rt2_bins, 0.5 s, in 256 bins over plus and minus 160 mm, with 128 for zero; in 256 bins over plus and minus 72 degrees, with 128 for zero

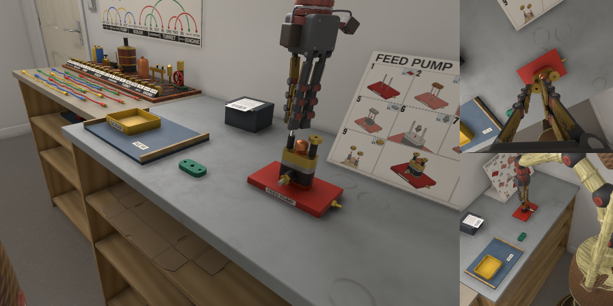R 682 69 1019, 0 -1 -100, -13 -99 1, 22. Camera 312 -327 1194, 45 77 -45, 88 -48 6

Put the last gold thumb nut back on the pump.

0 128 128 119 128 128 128 255
